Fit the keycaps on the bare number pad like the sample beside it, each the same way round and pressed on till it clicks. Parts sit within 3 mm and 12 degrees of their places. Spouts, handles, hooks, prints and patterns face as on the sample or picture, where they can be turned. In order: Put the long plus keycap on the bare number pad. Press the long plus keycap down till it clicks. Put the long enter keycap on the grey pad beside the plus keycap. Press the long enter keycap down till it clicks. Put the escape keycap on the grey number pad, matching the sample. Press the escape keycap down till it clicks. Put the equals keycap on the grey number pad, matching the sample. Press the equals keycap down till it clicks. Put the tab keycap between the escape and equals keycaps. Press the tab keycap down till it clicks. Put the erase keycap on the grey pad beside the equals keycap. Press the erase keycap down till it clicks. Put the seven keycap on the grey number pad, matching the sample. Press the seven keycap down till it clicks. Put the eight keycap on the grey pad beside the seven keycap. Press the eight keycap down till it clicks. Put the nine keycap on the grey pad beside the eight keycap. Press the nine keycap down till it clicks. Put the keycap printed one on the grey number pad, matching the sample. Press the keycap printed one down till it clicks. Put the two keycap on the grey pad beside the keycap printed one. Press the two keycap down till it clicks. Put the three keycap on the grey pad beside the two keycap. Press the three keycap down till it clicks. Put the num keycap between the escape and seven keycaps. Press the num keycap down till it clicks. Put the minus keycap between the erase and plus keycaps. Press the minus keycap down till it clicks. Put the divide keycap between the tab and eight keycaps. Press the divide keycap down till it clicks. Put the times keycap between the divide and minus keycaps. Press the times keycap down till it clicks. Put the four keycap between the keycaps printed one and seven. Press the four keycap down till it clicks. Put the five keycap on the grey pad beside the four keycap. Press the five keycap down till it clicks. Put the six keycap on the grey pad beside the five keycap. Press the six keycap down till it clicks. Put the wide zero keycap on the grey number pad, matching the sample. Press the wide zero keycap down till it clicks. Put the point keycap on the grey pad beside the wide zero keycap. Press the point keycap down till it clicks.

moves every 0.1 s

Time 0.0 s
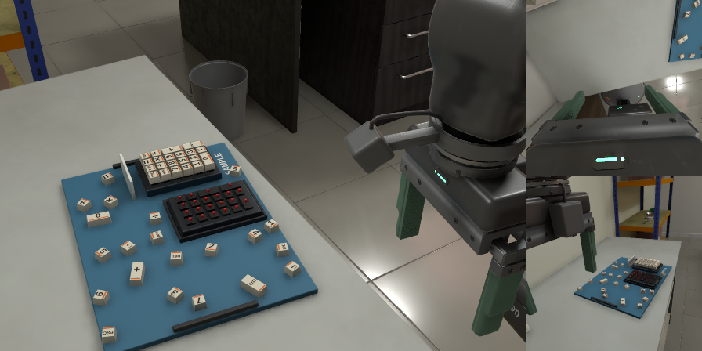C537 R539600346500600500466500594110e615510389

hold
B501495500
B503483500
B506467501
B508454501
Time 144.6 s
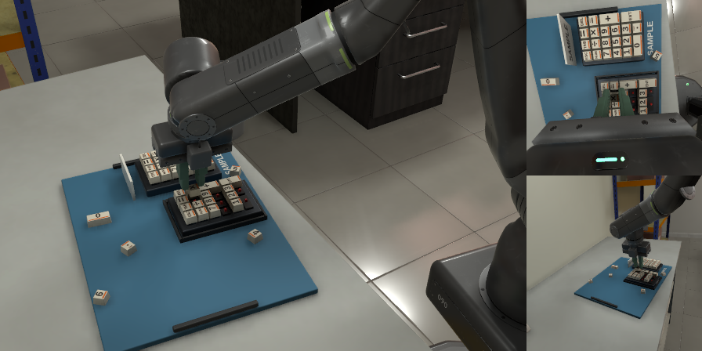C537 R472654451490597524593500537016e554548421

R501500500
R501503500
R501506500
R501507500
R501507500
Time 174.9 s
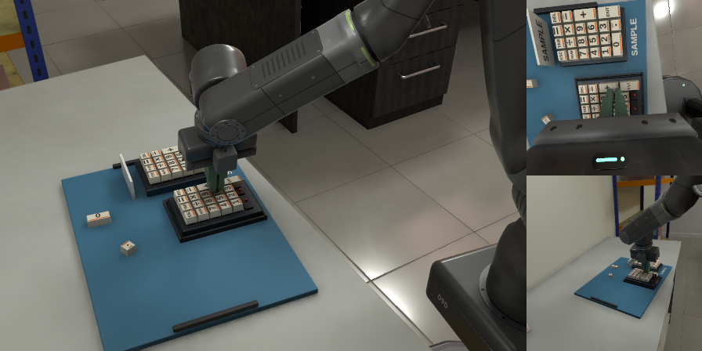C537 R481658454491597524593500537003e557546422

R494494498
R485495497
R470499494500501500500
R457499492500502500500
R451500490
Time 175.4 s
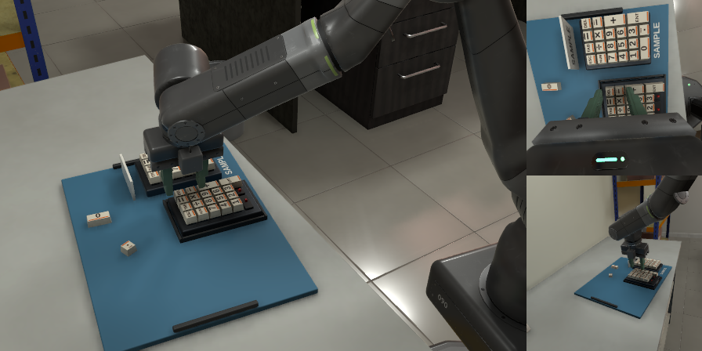C537 R466656452491597524593499536043e550551421

R451500490500501501500
R451501491500501501500
R452502491
R455504491500501500500
R460504492
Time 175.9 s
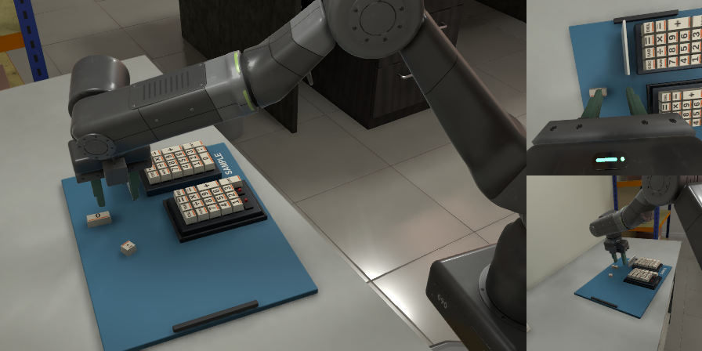C537 R440658447492597524594499534043e531565419

R471504495500501501500
R483503496
R493501498
R499499499
hold
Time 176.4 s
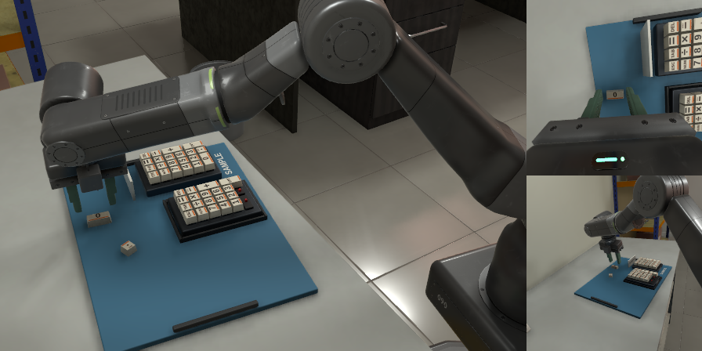C537 R433659446491597524594500533043e524572418

hold
R501504500500501500500
R501508500500502500500
R501510499
R502508499
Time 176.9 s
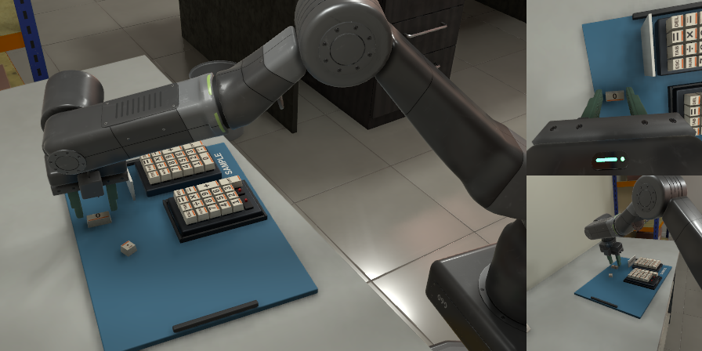C537 R433662446492597524595500531043e523574418

R501505499
R501502500
hold
hold
R501499500500500500489
hold
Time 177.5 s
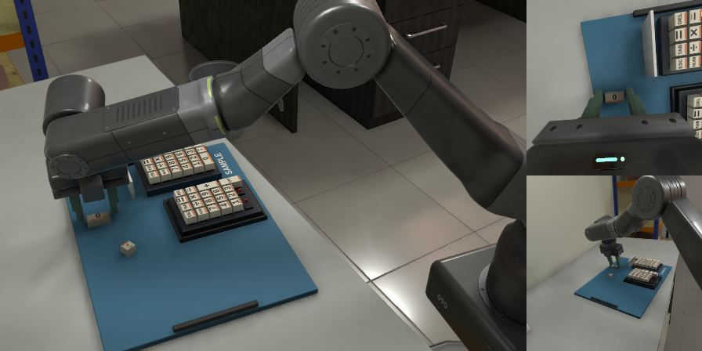C537 R433664446492597524595500532043e523574418

hold
hold
hold
hold
R501491499
R502484499501499500500
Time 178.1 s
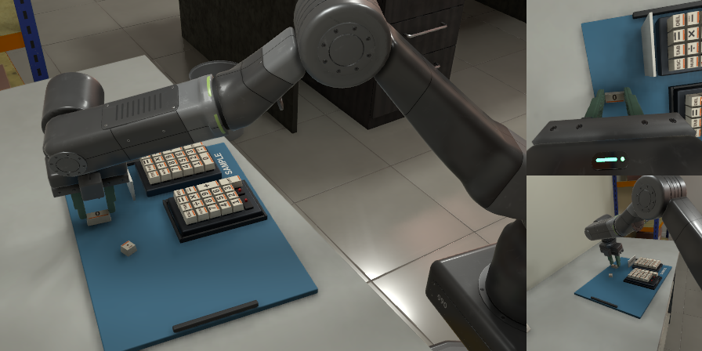C537 R433662446492597524595500532035e523574418

R508480500500494500500
R517480501500487500500
R531482502500476500500
R543486502500466500500
R549492502500461500500
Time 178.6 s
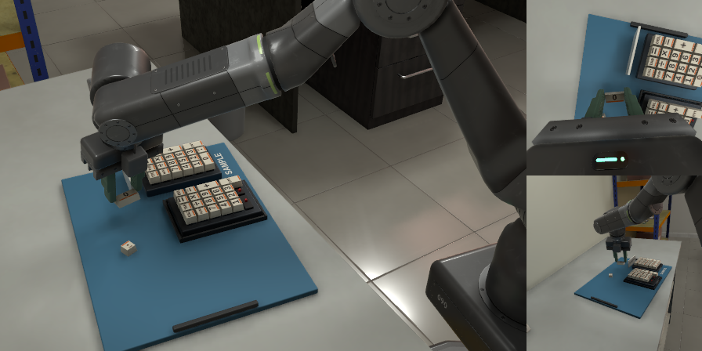C537 R448654447482597519574500567035e537560419

R550497502500460500500
R549499501500460500500
R550499501500460500500
R551499502500460499500
R550499502500461499500
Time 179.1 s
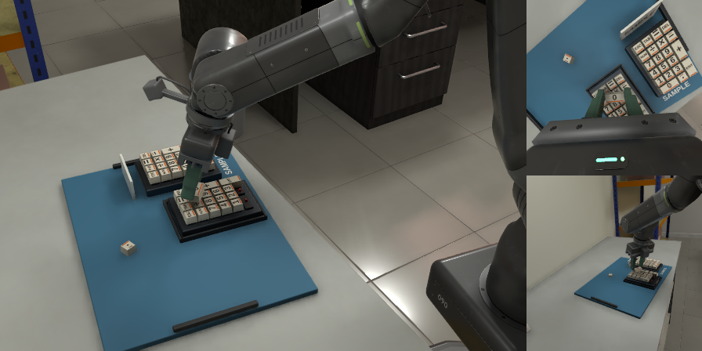C537 R474653448474596502509500600035e560545423

R547499501500463499500
R543499500500466499500
R532499500500475500500
R520500500500485500500
R509500500500493499500
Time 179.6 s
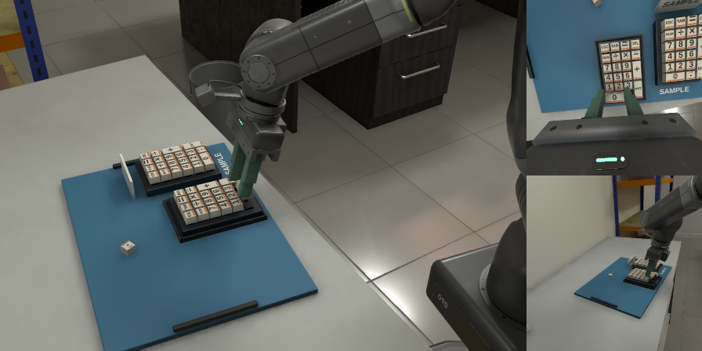C537 R491653448476596490465500594035e573540426

hold
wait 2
R501499500
R501500500
R501504500501499501500
R501508500
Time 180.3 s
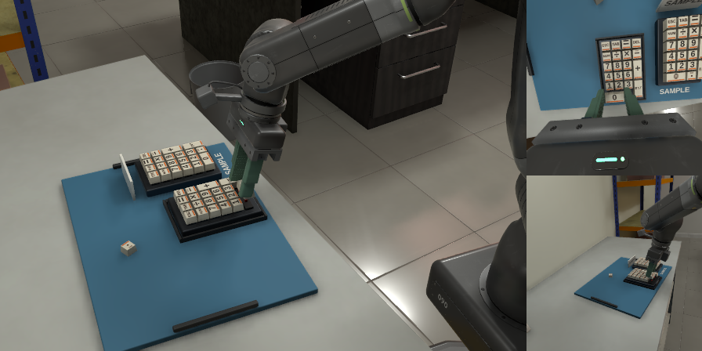C537 R491654448476597491463500593035e573540426

R502509500500499500500
R501509500
R501507500
R501504500500500500510
R501501500500500500505
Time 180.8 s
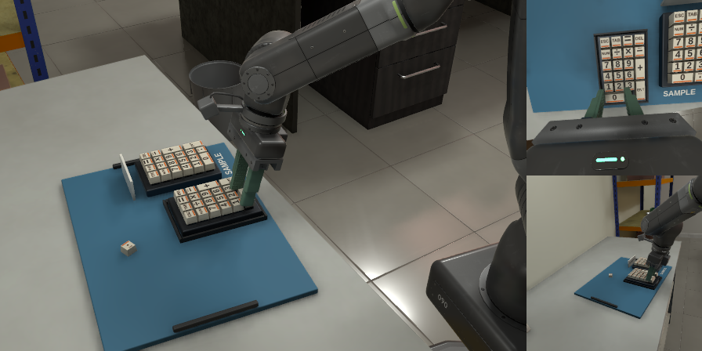C537 R491658448476597490462500593035e570541427

hold
hold
hold
hold
hold
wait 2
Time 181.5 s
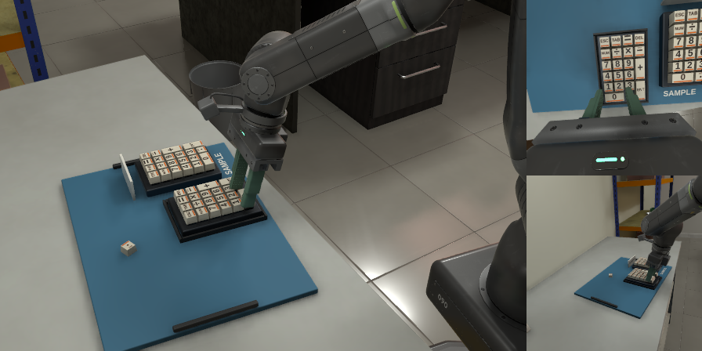C537 R491658448476597490462500593040e570541427

R501495499
R501492500500500500467
R501493500
hold
hold
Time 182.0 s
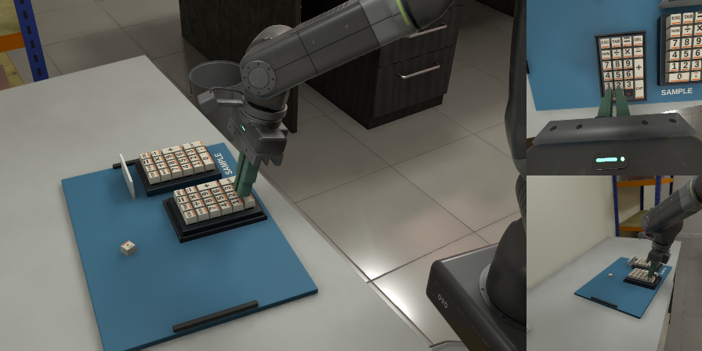C537 R491656448476597490462500593004e571540426

hold
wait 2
R501502499
R500505499
R500507499
R500508500
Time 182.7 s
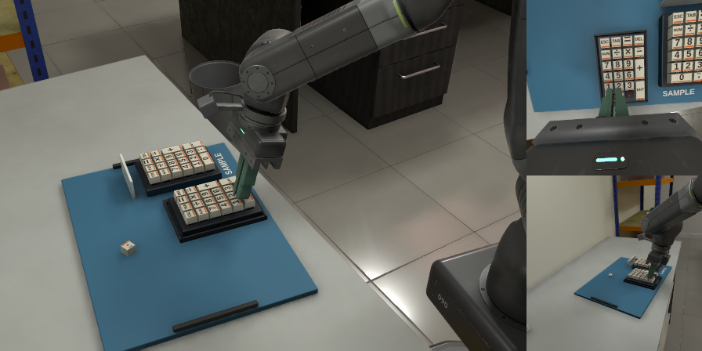C537 R491658448476597490462500593004e570541426

R500511500
R500513499
R500513499
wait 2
R500509500
R501505500
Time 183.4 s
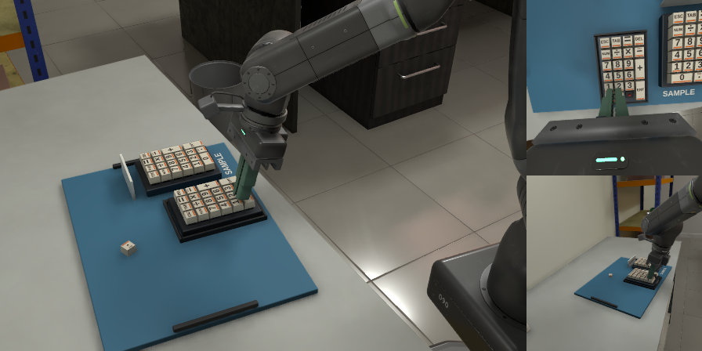C537 R491658448476596490462500593004e570541427

R501500500
R500495499500500500519
R494494496500498500500
R486496491500495500500
R472499484500491500500
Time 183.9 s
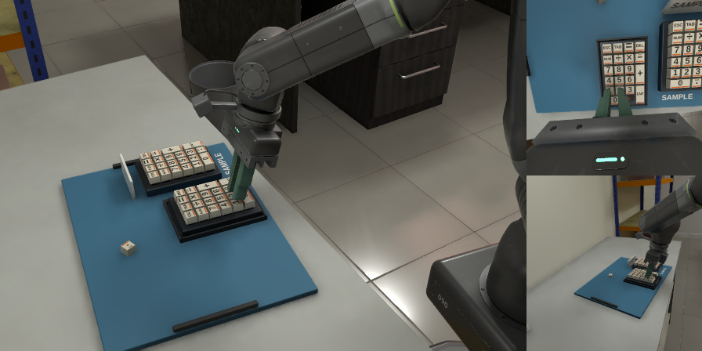C537 R489656447476597490461500592012e569541426

R460499478500487500500
R455500475500486500500
R455500474500486501500
R455501475500485501500
R456502475500485500500
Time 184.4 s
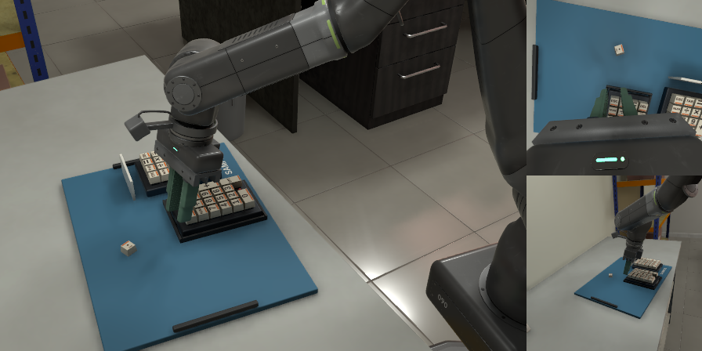C537 R465657434480597484438500578023e552549423

R458504476500486500500
R463504479500488501500
R474504485500491501500
R485503491500495501500
R493501496
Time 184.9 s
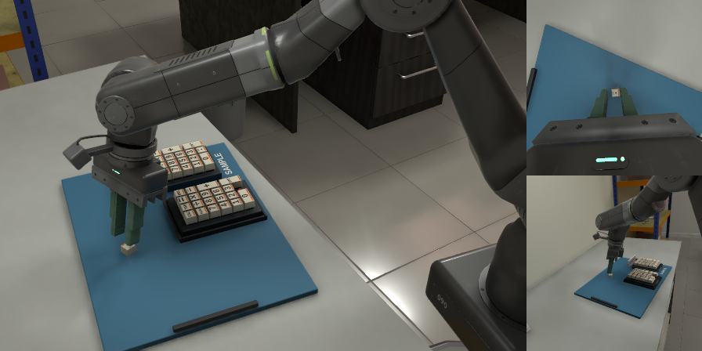C537 R448659425483597481424500565023e538559420

hold
R501499499499500500500
hold
R501499500
R501500500
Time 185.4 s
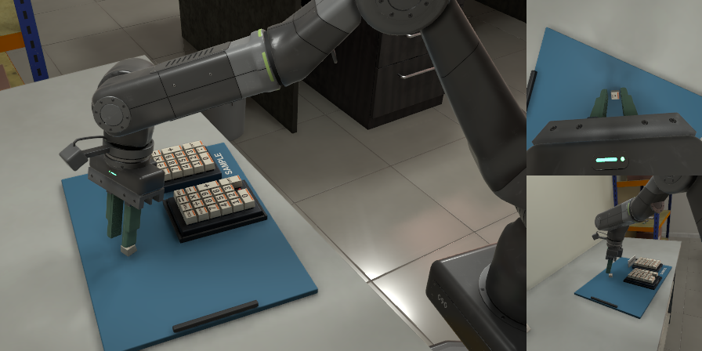C537 R447659424483597480423500564023e538559420

R501504500
R501508500501501500500
R501509500
R501507500
R501504500
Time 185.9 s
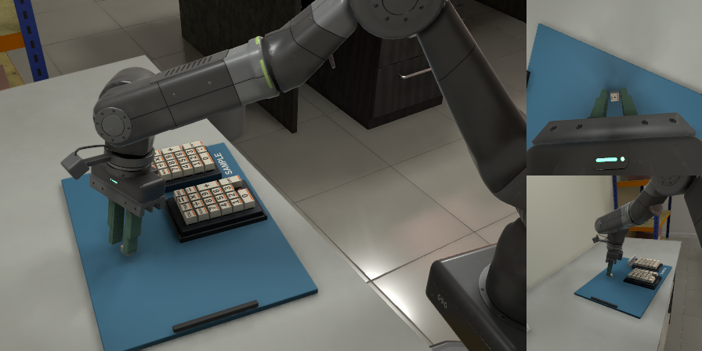C537 R447663425483597481424500565023e536560420

R501502500
hold
R501500499500500500489
hold
hold
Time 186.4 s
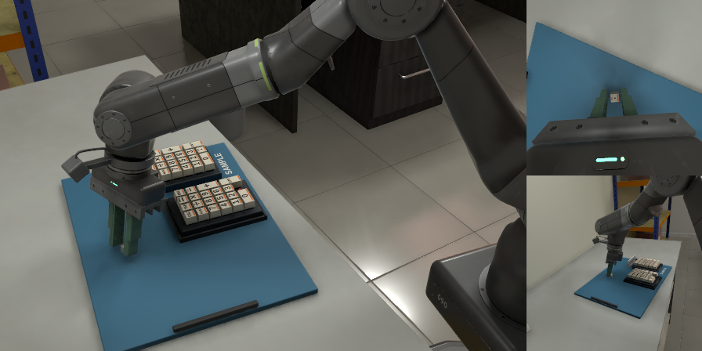C537 R447664424483597481424500565017e536561420

hold
hold
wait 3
R501492500
R502484501500501500500
R506480504500507501500
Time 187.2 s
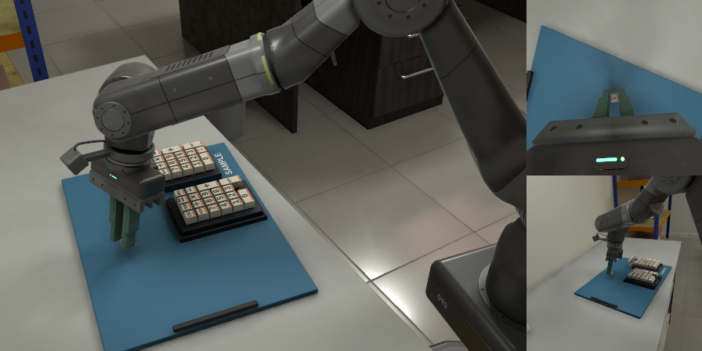C537 R447660425483597481425500566015e537559420

R512480509500516501500
R522483517500531500500
R530487525500544500500
R535492529500550500500
R536497529500551500500
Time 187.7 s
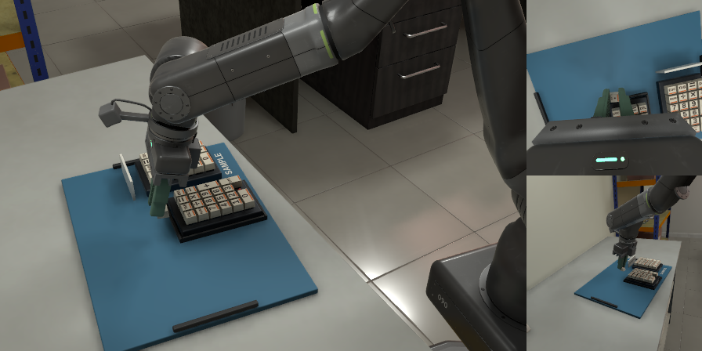C537 R459653435475597494476500597015e552549421

R536499529500551500500
R537499529500551500500
R538499529500551500500
R539500528500550500500
R537500526500547500500
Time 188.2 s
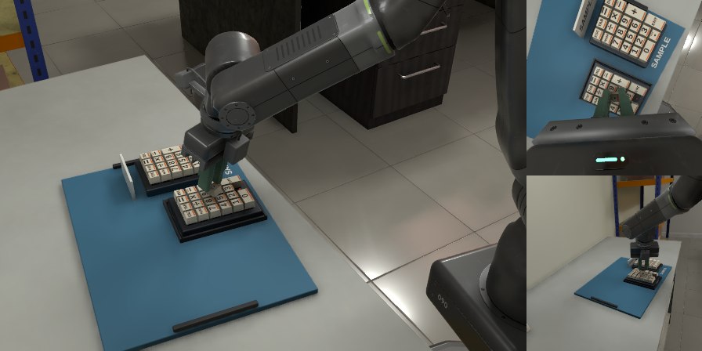C537 R481653452481597518570501571015e563543422

R533499523500543500500
R524499517500532499500
R515499510500520499500
R508500504500509500500
hold
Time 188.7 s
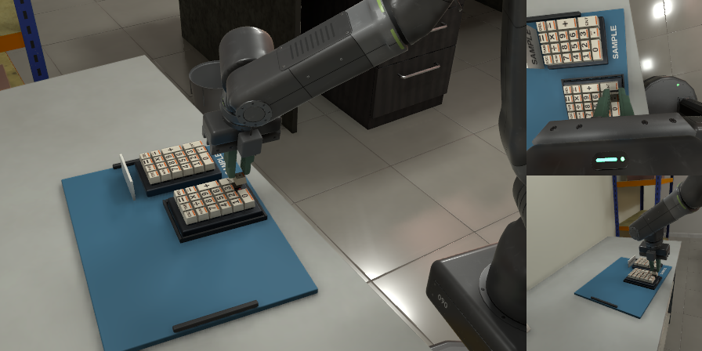C537 R490654458490597524593500537015e566542423

R501499500
hold
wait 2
R500503499
R500507499
R501509499
